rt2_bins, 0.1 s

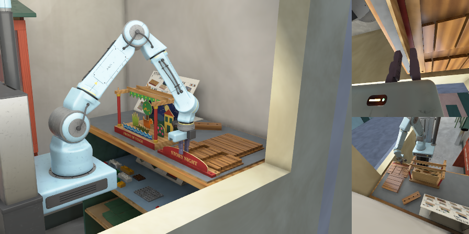R 469 -168 68, 0 0 -100, 100 -2 0, 18. Camera -467 -1150 603, 64 71 -28, 75 -67 1

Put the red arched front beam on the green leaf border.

0 127 128 125 128 128 128 191
